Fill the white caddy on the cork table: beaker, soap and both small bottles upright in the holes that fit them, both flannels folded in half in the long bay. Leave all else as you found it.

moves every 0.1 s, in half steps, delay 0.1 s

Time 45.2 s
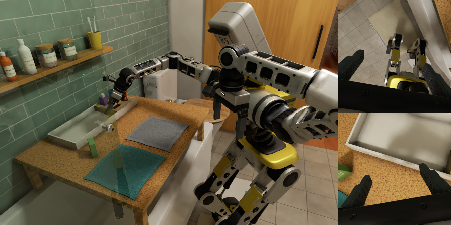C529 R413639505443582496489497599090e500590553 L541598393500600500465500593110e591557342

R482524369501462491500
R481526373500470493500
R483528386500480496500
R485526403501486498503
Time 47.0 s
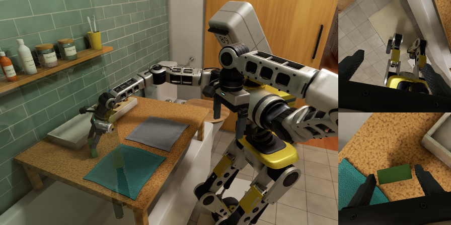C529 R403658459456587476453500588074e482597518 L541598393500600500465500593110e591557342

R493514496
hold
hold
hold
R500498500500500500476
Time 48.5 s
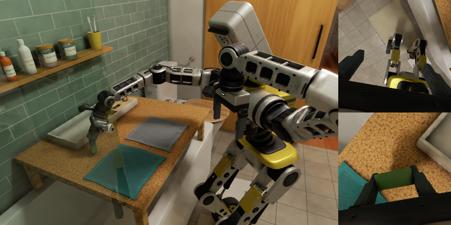C529 R402653462455586478456500590058e482597518 L541598393500600500465500593110e591557342

R506466601498516499500
R506480601498522499500
R506486596500530500500
R506488596501534498500
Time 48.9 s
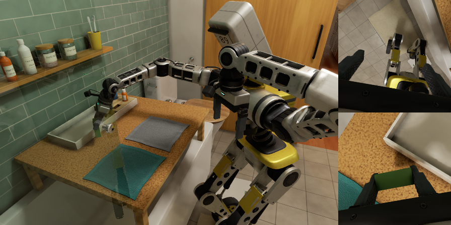C529 R403647481453586483467501594058e487592533 L541598393500600500465500594110e591557342

R505490603501536498500e527490546
R505492610500538500500e530492548
R508490613500536500500e528498547
R509490616501536498500e529500542
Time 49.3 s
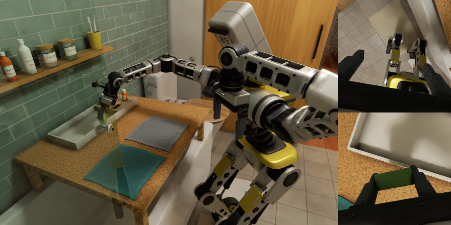C529 R404644506450587498497501600058e492591543 L541598393500600500465500593110e591557342

R507492615502536501500e527500537
R507494611502538501500
R508496609500536500500
R509500607500530500500
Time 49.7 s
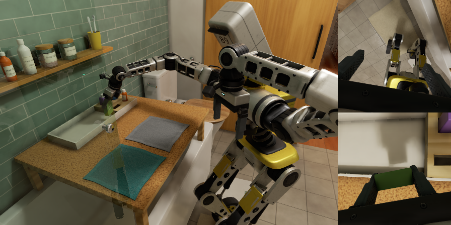C529 R406643531451587512525501597058e498591552 L541598393500600500464500593110e591557342

R509502607500524500500
R508506602500518500500
R508508590500514500500
R506508566502510501500
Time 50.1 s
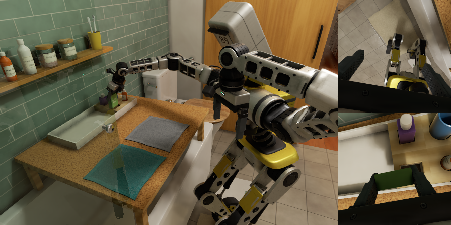C529 R408644554454587520541501591058e503593557 L541598393500600500465500593110e591557342

R504506541
R501502519501502498500
hold
R499498497500500500500
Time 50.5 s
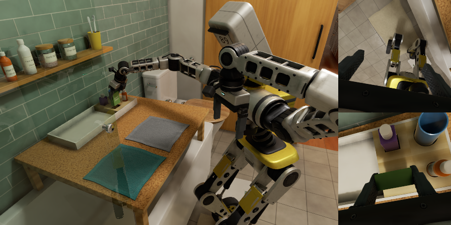C529 R408645562455587522544500590058e505595559 L541598393500600500465500593110e591557342

hold
R500502500
R500508500
R500516500
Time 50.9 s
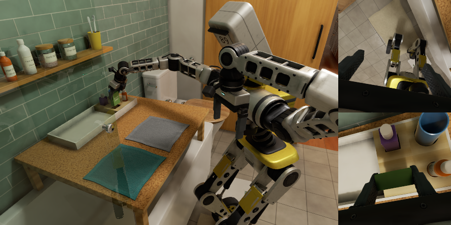C529 R408645561455587522544500590058e504595559 L541598393500600500465500593110e591557342

R500522500
R498522499
R500520500500498500500
R500522500
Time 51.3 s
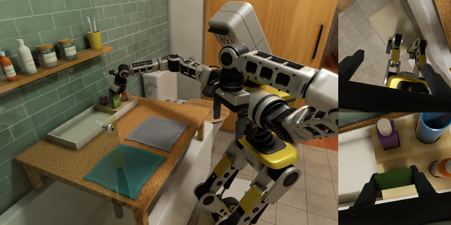C529 R408650561455587522544500590058e504596559 L541598393500600500465500593110e591557342

R500530500
R500532500
R500528500e498498496
R500522500e499496497
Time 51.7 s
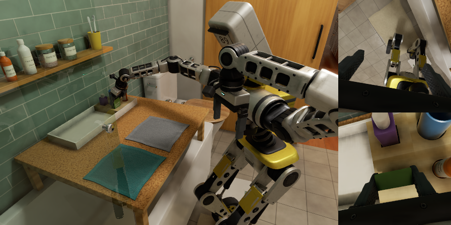C529 R408656562455587521543500590058e504598559 L541598393500600500465500593110e591557342

Re498502499
R501504498
hold
R500502500
R500502500500500500516
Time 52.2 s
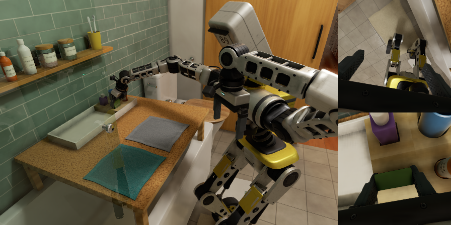C529 R408658561455586522543500590058e503598558 L541598393500600500465500593110e591557342

hold
hold
hold
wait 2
R504486498
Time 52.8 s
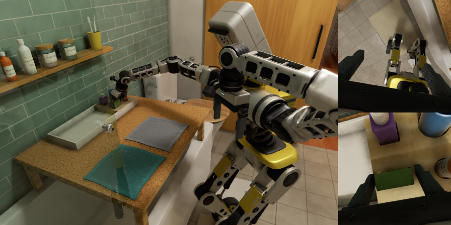C529 R408658561455586522543500590074e503598558 L541598393500600500465500593110e591557342

R506468497
R513444494
R519430491
R527424481498498499500
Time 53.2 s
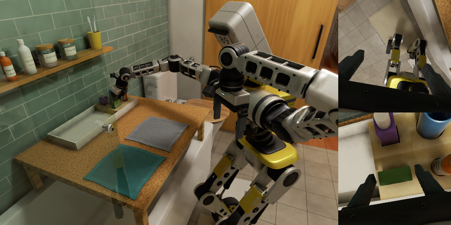C529 R410652561455586522543500590074e505596560 L541598393500600500465500593110e591557342

R534430469498494496495
R551456440497482494500
R567482414497472489497
R573502406500466488500
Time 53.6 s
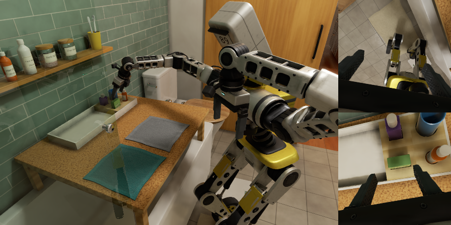C529 R418638553455588517537501593069e511595564 L541598393500600500465500593110e591557342

R573512406502462485495
R572520408504454481500
R573524406506448478495e503496502
R578526402506444478500e494488494
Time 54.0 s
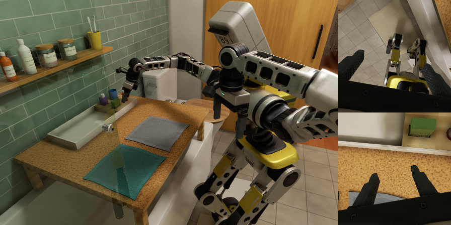C529 R434639533461592507509496600061e515597567 L541598393500600500465500593110e591557342

R582528400506444478495
R585528399506446478500
R586528397508446479495
R586530397508444479500
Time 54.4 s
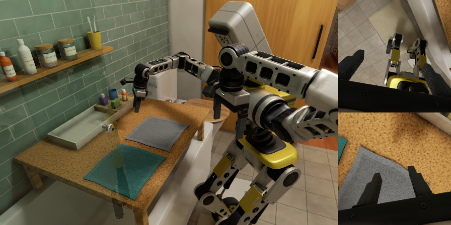C529 R451644511475597499468493594051e513595566 L541598393500600500465500593110e591557342

R585530399506444478495e454474457
R583530402507444476500
R581530406508446479500
R579534405506456482500
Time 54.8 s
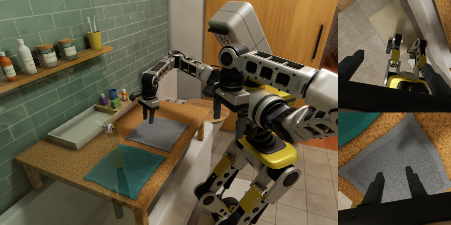C529 R467650492489599497435495576041e503590557 L541598393500600500465500593110e590557342

R576536405504468489500e443482416
R568538415506476494500e448486411
R561534427505482496500e457494415
R544526449502488497500
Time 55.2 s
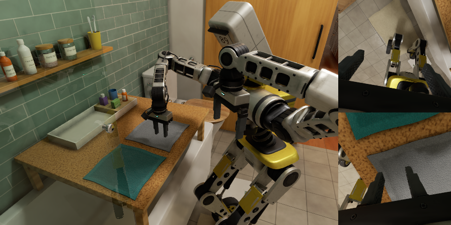C529 R486658470501600503414499551041e491586538 L541598393500600500465500593110e591557342

R525516468501492498500
R511508485
hold
hold
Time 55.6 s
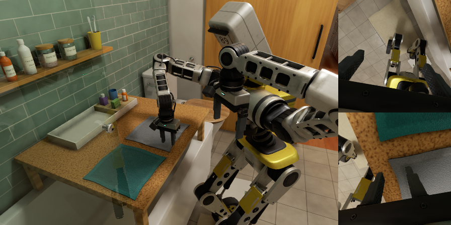C529 R493663462502600504411500545041e486586528 L541598393500600500465500593110e591557342

hold
hold
R498510499
R498522496
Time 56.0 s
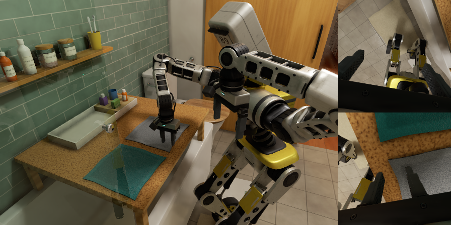C529 R493663462502600504411500545041e486586529 L541598393500600500465500593110e591557342

R498536496500498500500
R498542496
R498536499
R498526499
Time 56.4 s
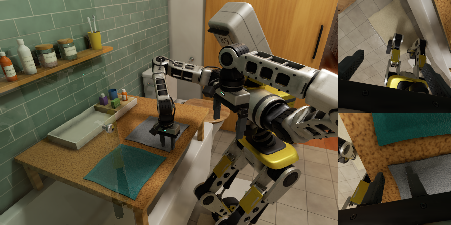C529 R492669461502600504410500544041e485590527 L541598393500600500465500593110e591557342

R500514500
hold
hold
R500502500499500497460
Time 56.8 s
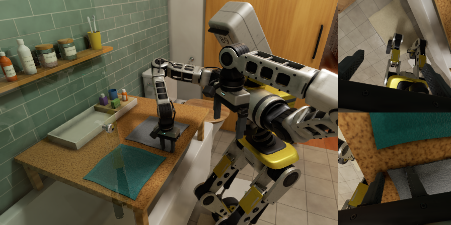C529 R492673461502600504410500544041e484592526 L541598393500600500465500593110e591557342

hold
hold
R502502501500500500500
hold
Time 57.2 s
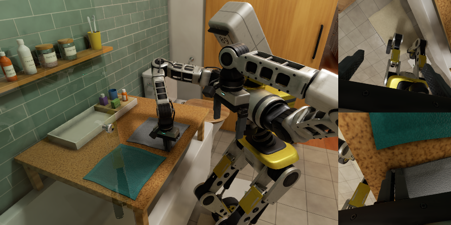C529 R492673461502600504410500544004e484592526 L541598393500600500465500593110e591557342

hold
R497492501
R494476503
R482454508
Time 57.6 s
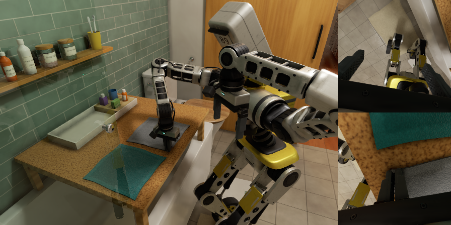C529 R492672461502600504410500544004e484592526 L541598393500600500465500593110e591557342

R470436512e515466522
R451430520
R435432527
R423450533
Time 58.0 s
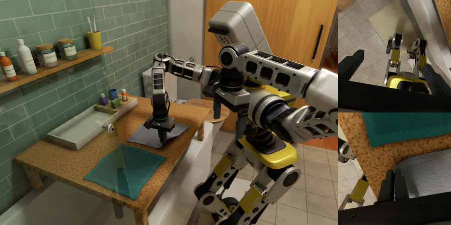C529 R485660464502600504410500544004e487586531 L541598393500600500465500594110e591557342

R413470537
R408490539
R410508540
R419524536
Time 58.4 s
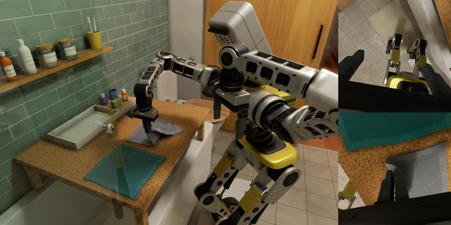C529 R466652472503600504410501544004e490586536 L541598393500600500465500593110e591557342

R432532530
R445540523
R451546520
R458548517e490516485
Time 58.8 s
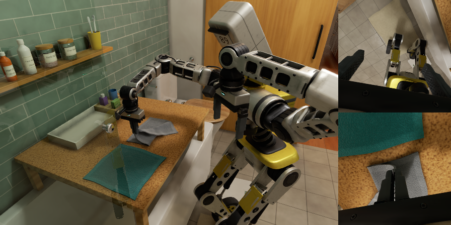C529 R451659478503600504410501544004e488590536 L541598393500600500465500593110e591557342

R464548514
R475540511
R484528507
R492512502
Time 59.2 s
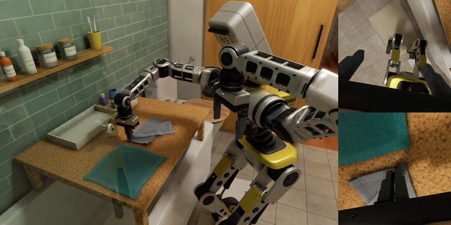C529 R443669482503600504410501544004e486594533 L541598393500600500465500593110e591557342

R497504501499500502520
hold
hold
hold
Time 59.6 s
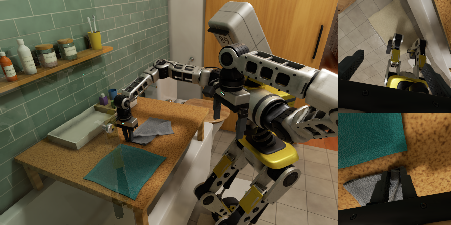C529 R442670482502600504410500544021e486595533 L541598393500600500465500593110e591557342

hold
hold
R499486502
R502472504501500498503
R524460510503500499500
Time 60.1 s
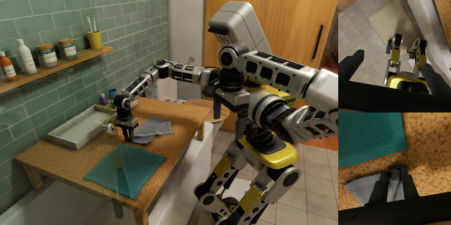C529 R442669482502600504410500544024e486595533 L541598393500600500465500593110e591557342

R552458519505500499504
R579468528510500494500
R597484531514500492505
R605492534517500491500e527488541
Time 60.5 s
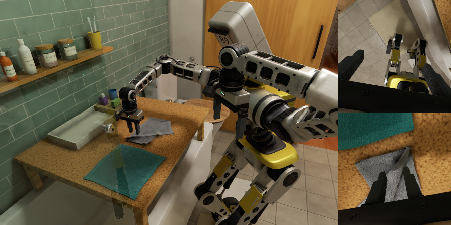C529 R450662485503600507410500544031e490591540 L541598393500600500465500593110e591557342

R607494535517500491506e525490536
R609498536518502490500e521498528
R607502535518502490500e518500524
R599506532514500492500
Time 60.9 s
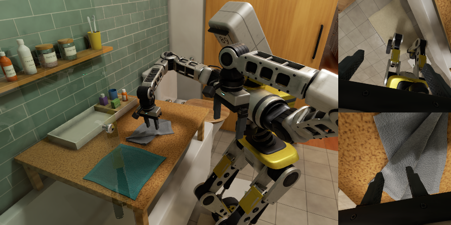C529 R476660494509598520410500544042e496589548 L541598393500600500465500593110e591557342

R586508527507500495500
R563508518504500498500
R540508512504500498500
R518504506
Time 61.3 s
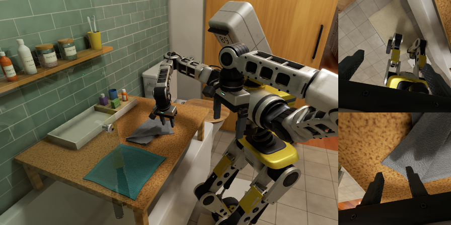C529 R494661499512596526410499544042e500591553 L541598393500600500465500593110e591557342

R504502500
hold
R500500500
R500502500
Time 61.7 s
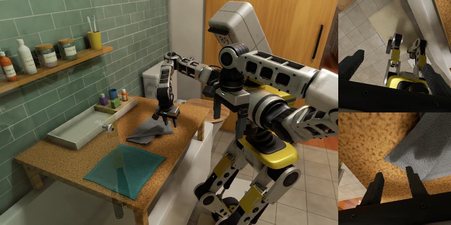C529 R496662500513595528410500544042e500591554 L541598393500600500465500593110e591557342

R501510498
R504522498
R505534496
R506542494498500499500
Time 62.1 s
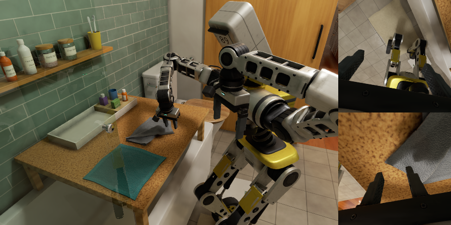C529 R497665500513595528410500544042e499592553 L541598393500600500465500593110e591557342

R505538496
R501526498
R500512500
R500504500
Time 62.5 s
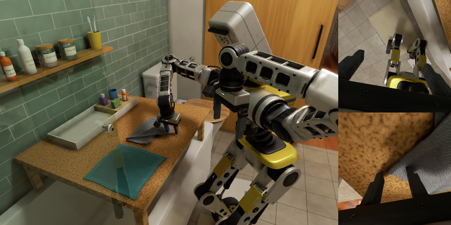C529 R497672499514595527410500544042e498595551 L541598393500600500465500593110e591557342

R500502500500500500460
R500502500500500500460
R500502500500500500462
hold
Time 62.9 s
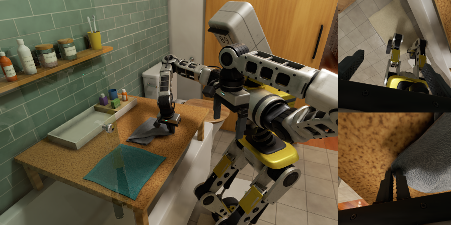C529 R497672499513595527410500544004e497595551 L541598393500600500465500593110e591557342

hold
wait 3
R500490504
R495474509498502499500
R486452520
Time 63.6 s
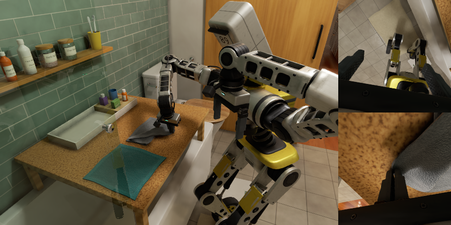C529 R497671499513595527410500544004e498595552 L541598393500600500465500593110e591557342

R474438533497500501500
R461438551496500502500
R450446566495500501500
R441466577494500503500
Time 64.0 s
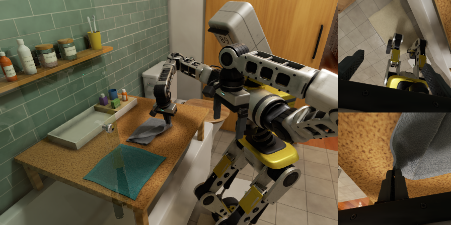C529 R491659506513596524411500545004e506594561 L541598393500600500465500593110e591557342

R436486581495500504500
R440506579495500504500
R444522572495500504500
R452534562495500504500
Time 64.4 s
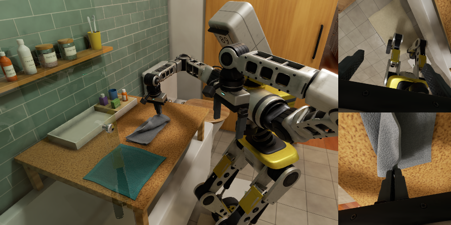C529 R479655523511598519411501545004e518599569 L541598393500600500465500593110e591557342

R459538550
R467544541499500502500
R473546535496500502500
R480540526
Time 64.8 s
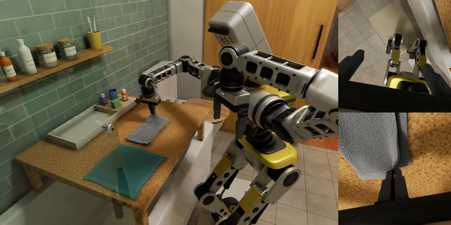C529 R469663535509598517411501545004e520602571 L541598393500600500465500593110e591557342

R487528518
R493514508
R499504502500500500520
hold
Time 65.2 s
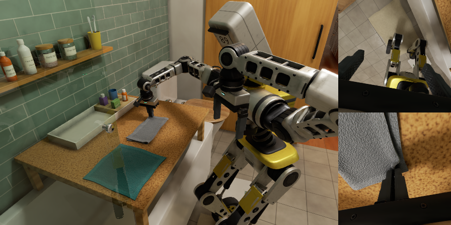C529 R466670539508598515411501545004e520602571 L541598393500600500465500593110e591557342

hold
hold
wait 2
R497486501500500500505
R496470500499500502515
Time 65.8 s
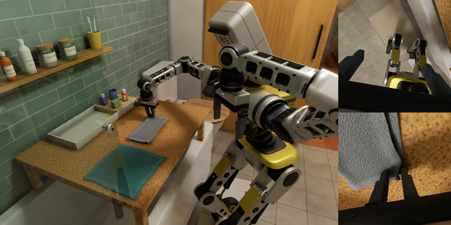C529 R466670539508598515411501545024e520602571 L541598393500600500465500593110e591557342

R498448499498508503500
R500434496494516506506
R501442494490524508500
R501458494488530509507
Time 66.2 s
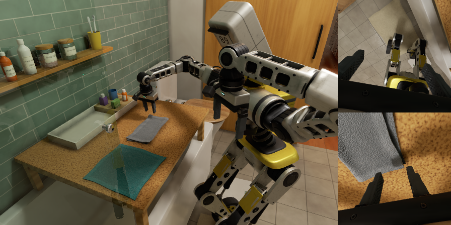C529 R466659538506599512413499550045e522602572 L541598393500600500465500593110e591557342

R501464494488534512500
R502462492488534512506
R502462492487532511500
R502462492487532511505
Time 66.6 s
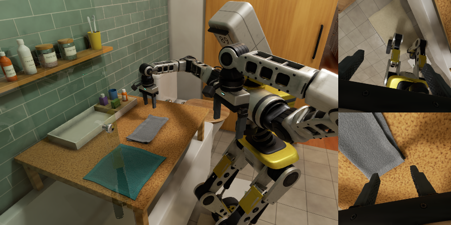C529 R466650537500600503428498569058e527604574 L541598393500600500465500593110e591557342

R502460492489530510500
R503458495492526509500
R503464495493518508500
R502472497495512504500e503508499
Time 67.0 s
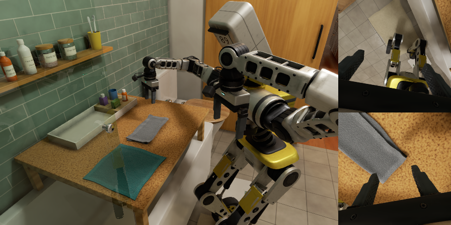C529 R467641535492600495445499584063e531606575 L541598393500600500465500593110e591557342

R501484498499506502500
hold
hold
hold
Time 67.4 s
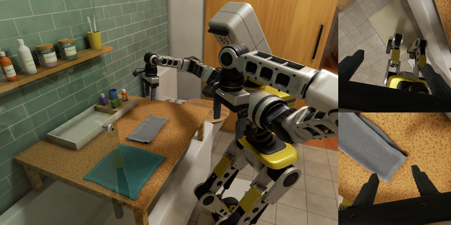C529 R467637535489599494450500587063e531606575 L541598393500600500465500593110e591557342

B500500504
B500500516
B500500532
R499500497 L501500498 B500500548
B500500559
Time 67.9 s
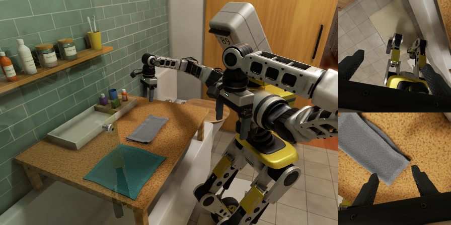C529 R464638529489599494446500584063e525606572 L544598391500600500460500592110e596557343

R499500497 B500500566
B500500567
B500500564
B500500556
